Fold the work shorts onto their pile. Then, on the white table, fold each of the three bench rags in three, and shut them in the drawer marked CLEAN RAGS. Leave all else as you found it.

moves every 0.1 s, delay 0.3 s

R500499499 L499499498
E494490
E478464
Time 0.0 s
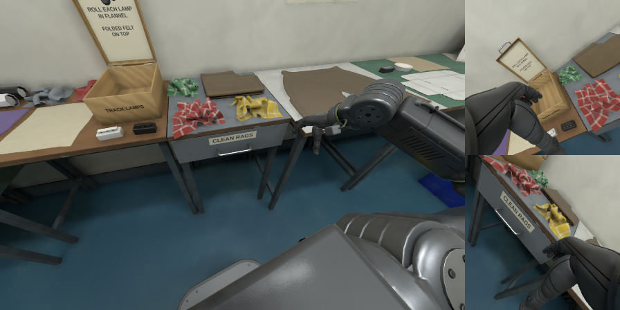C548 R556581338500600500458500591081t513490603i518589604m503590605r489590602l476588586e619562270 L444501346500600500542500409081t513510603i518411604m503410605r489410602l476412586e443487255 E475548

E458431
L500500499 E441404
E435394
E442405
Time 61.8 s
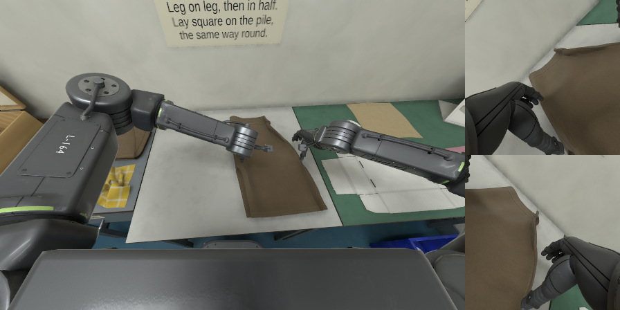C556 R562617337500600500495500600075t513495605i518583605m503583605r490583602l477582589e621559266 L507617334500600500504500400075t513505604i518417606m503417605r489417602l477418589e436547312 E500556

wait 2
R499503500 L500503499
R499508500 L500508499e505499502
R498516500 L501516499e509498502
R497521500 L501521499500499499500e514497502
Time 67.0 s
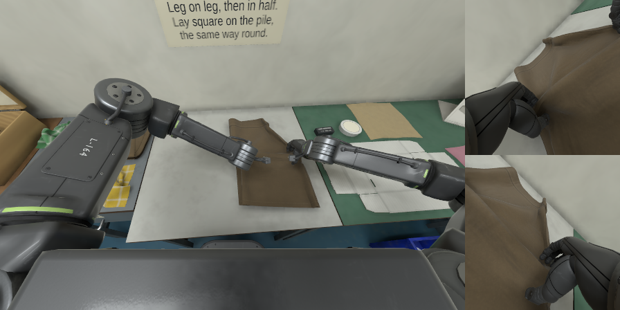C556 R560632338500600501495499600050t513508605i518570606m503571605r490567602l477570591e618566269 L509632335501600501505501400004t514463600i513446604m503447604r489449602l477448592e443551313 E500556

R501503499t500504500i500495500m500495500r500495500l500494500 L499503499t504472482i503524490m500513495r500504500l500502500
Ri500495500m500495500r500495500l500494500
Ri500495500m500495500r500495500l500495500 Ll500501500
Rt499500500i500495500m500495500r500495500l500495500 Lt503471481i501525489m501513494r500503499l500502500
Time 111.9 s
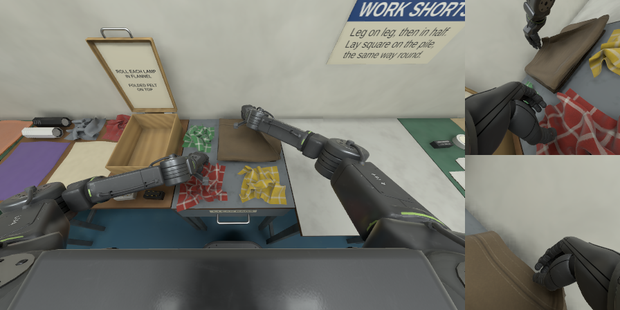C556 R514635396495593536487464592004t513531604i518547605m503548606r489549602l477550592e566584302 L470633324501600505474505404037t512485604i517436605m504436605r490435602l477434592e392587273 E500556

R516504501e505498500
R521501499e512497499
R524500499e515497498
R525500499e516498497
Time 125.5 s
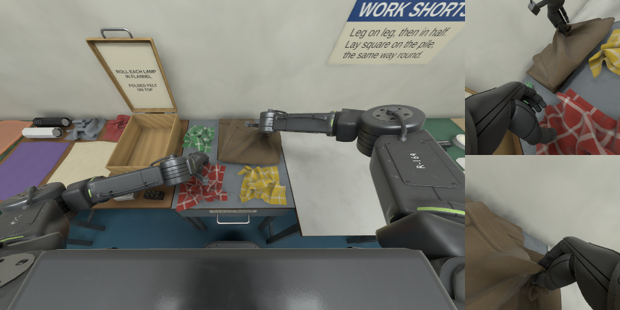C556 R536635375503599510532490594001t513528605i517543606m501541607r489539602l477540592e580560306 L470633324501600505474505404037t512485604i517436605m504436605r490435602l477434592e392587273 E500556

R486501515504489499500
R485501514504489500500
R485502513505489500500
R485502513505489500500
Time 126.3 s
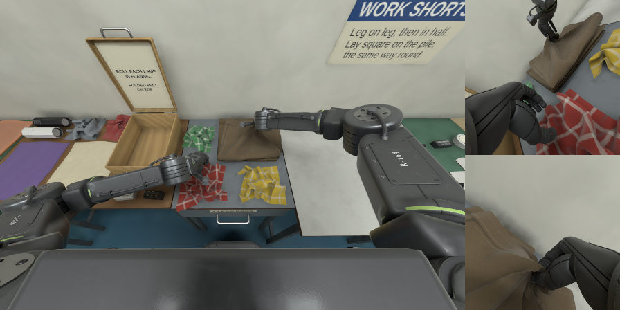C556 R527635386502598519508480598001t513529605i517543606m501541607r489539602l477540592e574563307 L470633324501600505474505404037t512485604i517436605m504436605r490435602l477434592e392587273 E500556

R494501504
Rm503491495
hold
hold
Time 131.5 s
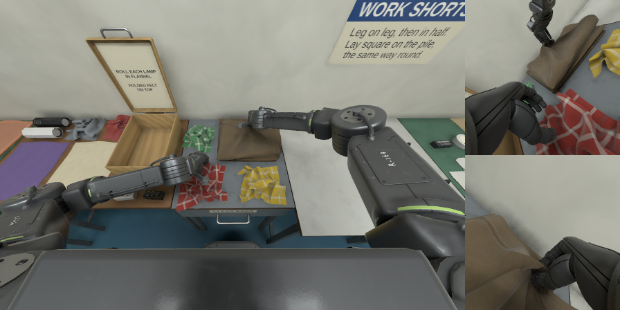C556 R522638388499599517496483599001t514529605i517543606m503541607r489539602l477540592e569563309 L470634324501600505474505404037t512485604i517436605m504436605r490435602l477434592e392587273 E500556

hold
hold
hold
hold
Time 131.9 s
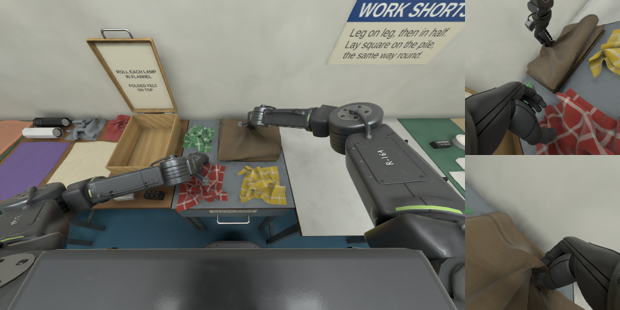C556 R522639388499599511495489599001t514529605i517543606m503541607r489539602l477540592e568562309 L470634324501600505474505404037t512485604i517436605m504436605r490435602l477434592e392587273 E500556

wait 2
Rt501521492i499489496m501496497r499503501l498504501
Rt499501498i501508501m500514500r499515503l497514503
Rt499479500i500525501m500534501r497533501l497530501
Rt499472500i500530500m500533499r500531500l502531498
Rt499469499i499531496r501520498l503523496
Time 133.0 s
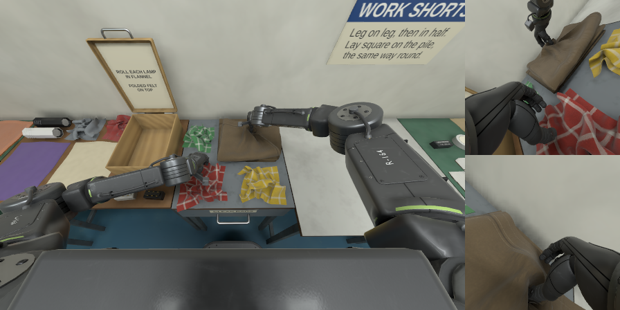C556 R522639387499599511495489599065t512499604i517578605m503576606r489574603l476576591e568562309 L470634324501600505474505404037t512485604i517436605m504436605r490435602l477434592e392587273 E500556

Rt500509503i500496501m500498500r500495500l500497501
Rt501519504i500493501m500496500r500494500l499497501
Rt501525502i500490500m500494499l499498500
Rt501521500i500492500m500496500
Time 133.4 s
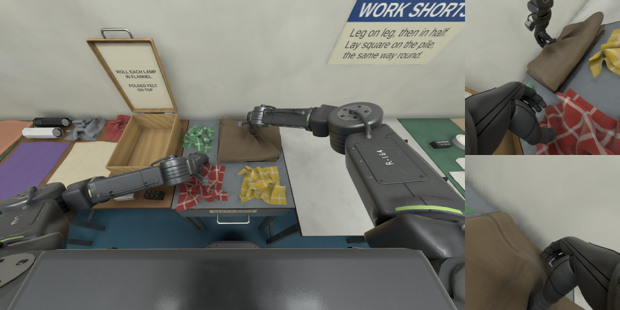C556 R522639387499599511495489599071t512493602i517577605m503577605r489577602l478575592e568562309 L470634324501600505474505404037t512485604i517436605m504436605r490435602l477434592e392587273 E500556

Rt501512499i500494500m500496500r500497500l500499499
Rt500507498i500493499m500493500r500492500l499495499
Ri500493499m500491500r500488500l499491499
Rt500501499m500492500r500489500l499491498
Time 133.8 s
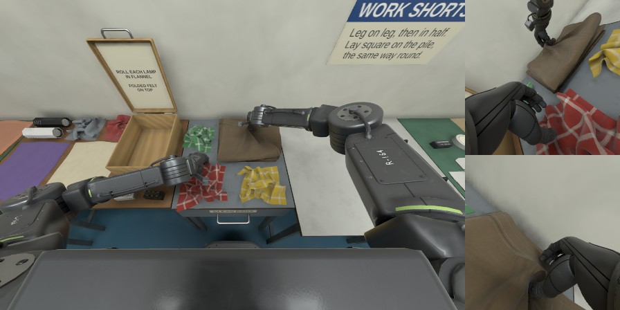C556 R522639387499599511495489599039t513517605i517567606m503571605r489571602l478570593e568562309 L470634324501600505474505404037t512485604i517436605m504436605r490435602l477434592e392587273 E500556

Rt500499500r500492500l500494499
Rm500497500r500495500l500496500
Ri500499500r500497500
Rt500499500r500498500l500498500
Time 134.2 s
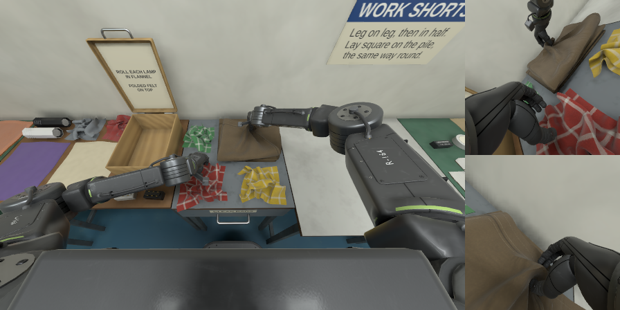C556 R522639387499599511495489599029t513519604i517561605m503562605r489559602l477560592e568562309 L470634324501600505474505404037t512485604i517436605m504436605r490435602l477434592e392587273 E500556

Rm500499500r500498500
Rl500499500
hold
R500495499
R500487498501500500500
R500477498502500500500
R501469497503500500500
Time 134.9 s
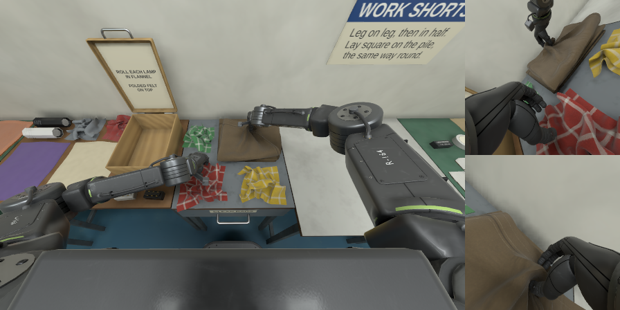C556 R522639387499599511495489599029t513518604i517560605m503560605r489555602l477557592e568562309 L470634324501600505474505404037t512485604i517436605m504436605r490435602l477434592e392587273 E500556

R507466493
R516468488502499500500t500497500i500504500m500504500r500510500l500510500e527478495
R525471482501498500500t500491501i500510500m500510500r500514500l500515500e536476490
R534475477500497500500t500486501i500515500m500515500r500519500l500515500e541476486
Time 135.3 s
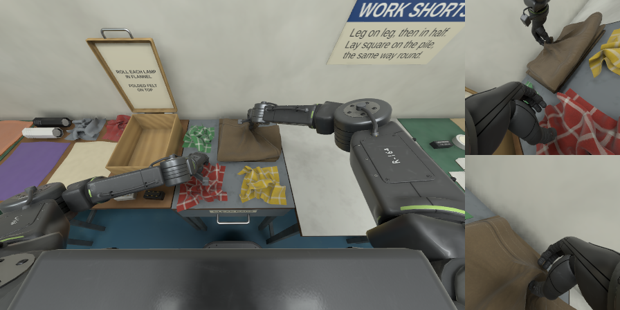C556 R522632387499599513495487599029t513518604i517560605m503560605r489555602l477557592e572558309 L470634324501600505474505404037t512485604i517436605m504436605r490435602l477434592e392587273 E500556

R539479473500497500500t500487500i500514500m500514500r500514500l501511499
R540483470499497500500t500491500r500510500
R537488469499497500500l500505498
R534490469498496499500m500501500
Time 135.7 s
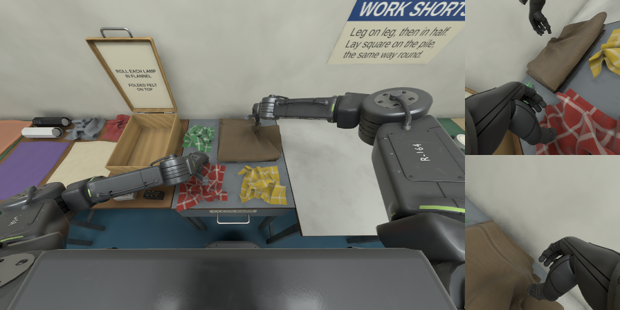C556 R529623382499599514493486599051t512508605i517571605m503571605r489571602l476573592e584550305 L470633324501600505474505404037t512485604i517436605m504436605r490435602l477434592e392587273 E500556

R532492469498496499500
R531494468497496500500
R530494466497497500500
R529495465497497500500e529490472
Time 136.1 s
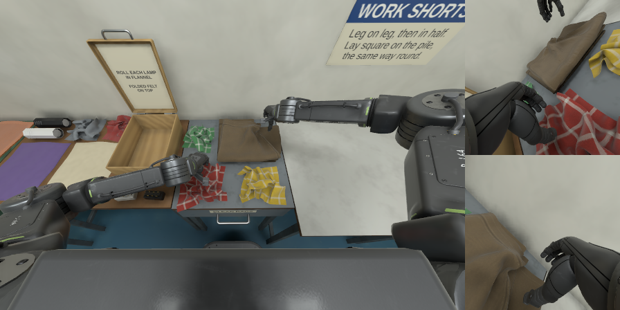C556 R541620373499599514489486598064t512501605i517577605m503577605r489578602l477576591e597547297 L470634324501600505474505404037t512485604i517436605m504436605r490435602l477434592e392588273 E500556

R528495463497497500500e530492469
R527496462497496499500e528494468
R526496460e528497465
R526497459498496499500e527499463
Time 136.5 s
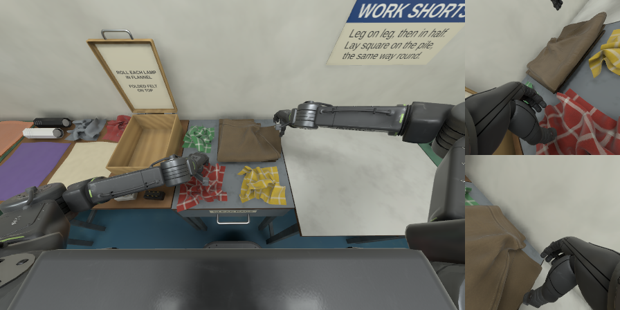C556 R550617362499599511486489598064t512501605i517577605m503577605r489578602l477576591e607544288 L470634324501600505474505404037t512485604i517436605m504436605r490435602l477434592e392588273 E500556

R523498462497497500500e525504463
R518498469e520506468
R512500478498498500500
hold
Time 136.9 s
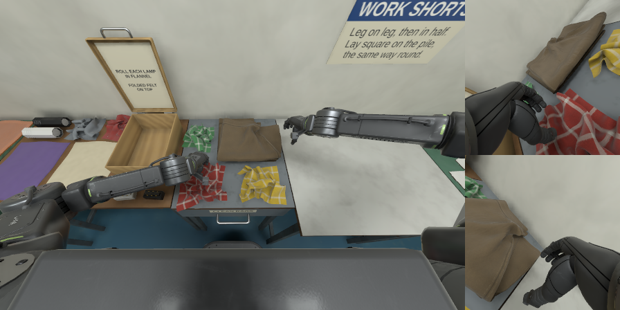C556 R559616350499600509482491598064t512501605i517577605m503577605r489578602l477576591e617544276 L470633324501600505474505404037t512485604i517436605m504436605r490435602l477434592e392587273 E500556

hold
R500499498
hold
hold
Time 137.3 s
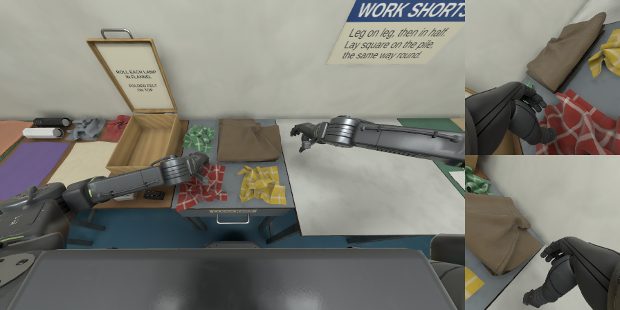C556 R563616343499600507480493598064t512501605i517577605m503577605r489578602l477576591e620546270 L470634324501600505474505404037t512485604i517436605m504436605r490435602l477434592e392587273 E500556

hold
R498499500
R492500505500501500500
R484500511500502500500
R474501519499503500500
R465502526498504500500
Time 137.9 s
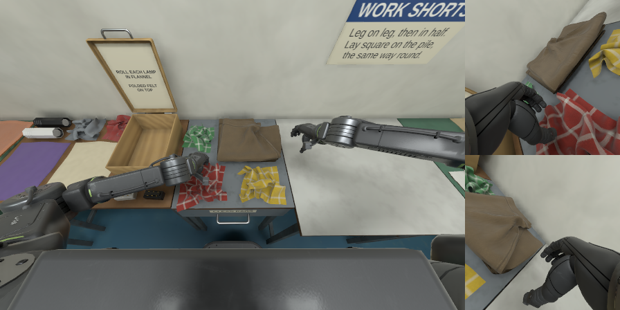C556 R562616343499600507479493598064t512501605i517577605m503577605r489578602l477576591e619546271 L470634324501600505474505404037t512485604i517436605m504436605r490435602l477434592e392587273 E500556

R460504530498505500500
R458506532498505499500
R458508531499505499500e459504544
R459510530499505500500e458504540
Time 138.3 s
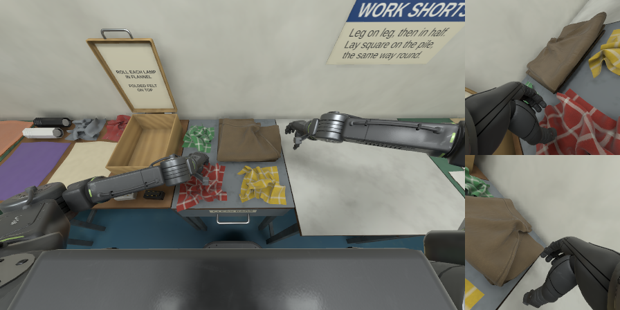C556 R554617350499600505483495598064t512501605i517577605m503577605r489578602l477576591e612546282 L470634324501600505474505404037t512485604i517436605m504436605r490435602l477434592e392587273 E500556

R461511530499505500500
R462512529499505500500
R463513529499505500500
R465515528498505500500
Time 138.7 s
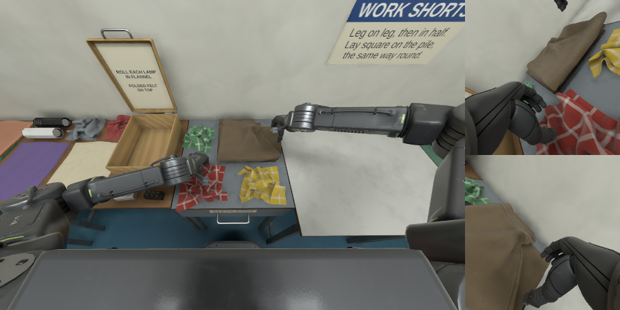C556 R542620360500600503488497599064t512501605i517577605m503577605r489578602l477576591e599547295 L470634324501600505474505404037t512485604i517436605m504436605r490435602l477434592e392587273 E500556

R466519527498506500500
R469522526497506500500
R474522521497506500500
R481520516e464514512
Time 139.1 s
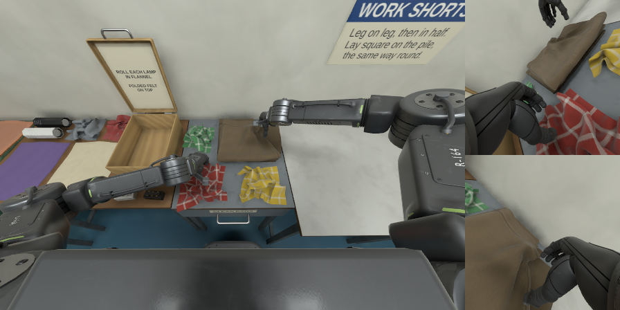C556 R530625369500600500494500600064t512501605i517577605m503577605r489578602l477576591e585551304 L470634324501600505474505404037t512485604i517436605m504436605r490435602l477434592e392587273 E500556

R489515509499503500500e476510507
R496512504
R499512501
R501514499
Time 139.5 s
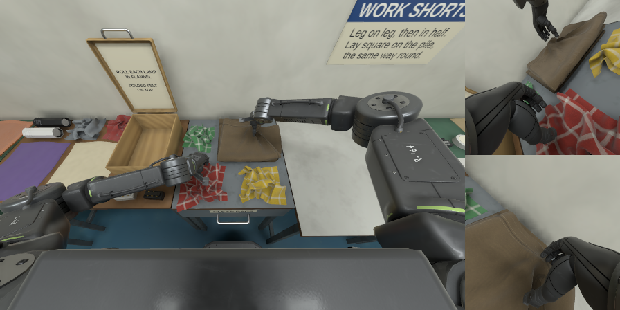C556 R522632376500600496500504600064t512501605i517577605m503577605r489578602l477576591e574556308 L470634324501600505474505404037t512485604i517436605m504436605r490435602l477434592e392587273 E500556

R501516499
R501516499
R500514499
R500511499
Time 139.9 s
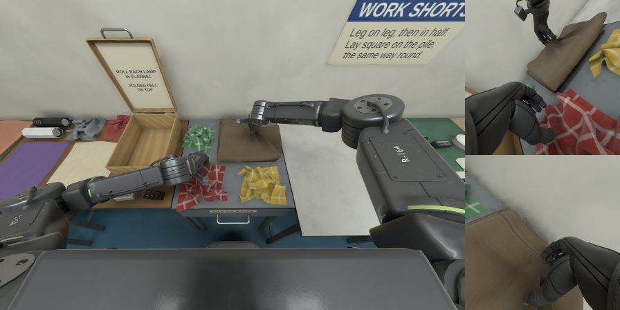C556 R521636377500600496501504600064t512501605i517577605m503577605r489578602l477576591e572558309 L470634324501600505474505404037t512485604i517436605m504436605r490435602l477434592e392587273 E500556

hold
R501503499
hold
hold
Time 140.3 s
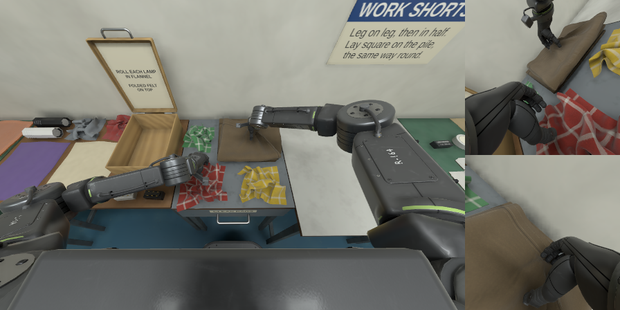C556 R521640377500600497501503600064t512501605i517577605m503577605r489578602l477576591e571561309 L470634324501600505474505404037t512485604i517436605m504436605r490435602l477434592e392587273 E500556

hold
R501492499501500500500
R501482498
R501471497502499500500
R503464496503498500500e514477499
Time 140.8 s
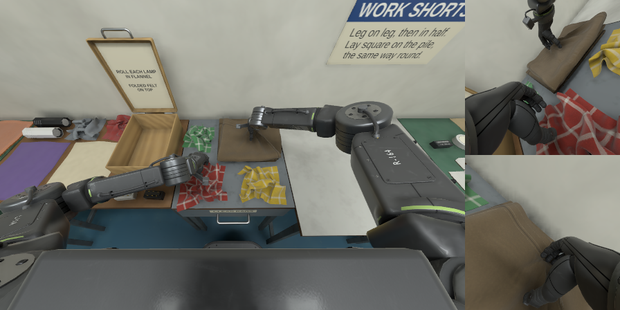C556 R521640377500600497501503600064t512501605i517577605m503577605r489578602l477576591e571561309 L470634324501600505474505404037t512485604i517436605m504436605r490435602l477434592e392587273 E500556

R509464491503497500500
R517467485502495500500
R527471478502494500500
R535474471501494500500
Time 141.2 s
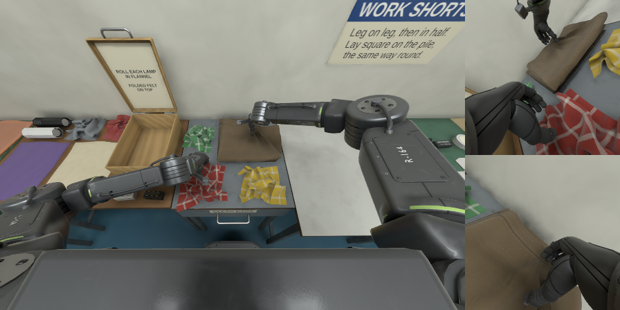C556 R522630376500600500499500600064t512501605i517577605m503577605r489578602l477576591e576555308 L470633324501600505474505404037t512485604i517436605m504436605r490435602l477434592e392587273 E500556

R541478466501494500500
R544482462501494500500e551485469 Le501500501
R542488461501494500500e549489466
R539493461501494501500e544492465 Le501498501
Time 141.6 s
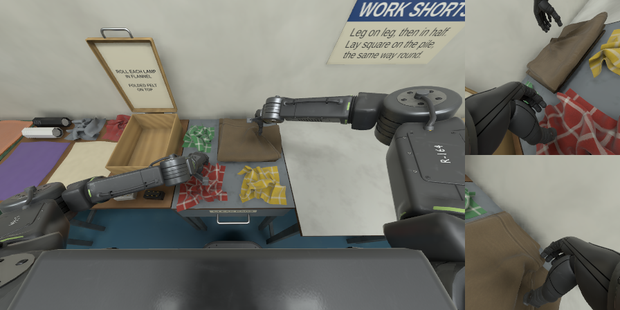C556 R532622369500600502493498600064t512501605i517577605m503577605r489578602l477576591e590549302 L470633324501600505474505404037t512485604i517436605m504436605r490435602l477434592e392587273 E500556

R535496461500495501500
R533499461500495500500
R531500460499496500500
R529500459499496500500
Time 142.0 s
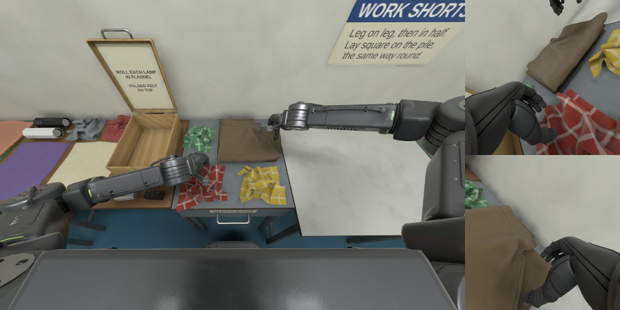C556 R544619357499600504486496599064t512501605i517577605m503577605r489578602l477576591e604546291 L470634324501600505474505404037t512485604i517436605m504436605r490435602l477434592e392587273 E500556

R528499458499497500500
R527499457500497500500
R522500462
R517500470500498500500
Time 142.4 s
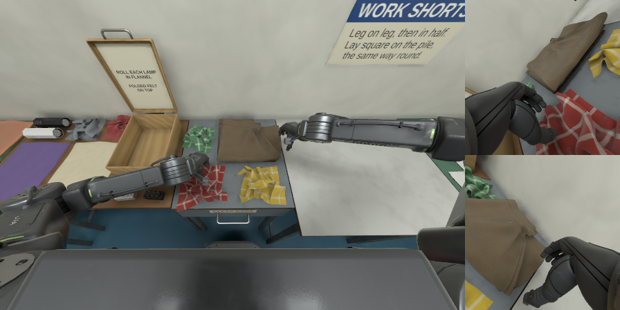C556 R554619344499600504482496598064t512501605i517577605m503577605r489578602l477576591e615547278 L470634324501600505474505404037t512485604i517436605m504436605r490435602l477434592e392587273 E500556

R510500481
hold
hold
hold
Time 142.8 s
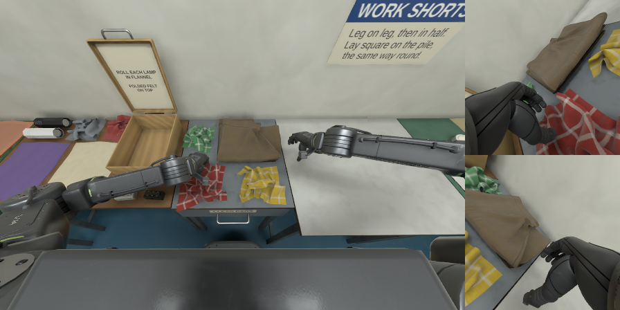C556 R560619334499600504480496598064t512501605i517577605m503577605r489578602l477576591e621548267 L470634324501600505474505404037t512485604i517436605m504436605r490435602l477434592e392587273 E500556

hold
hold
B494497500
B484492500
R500498497500500500500 B472486500
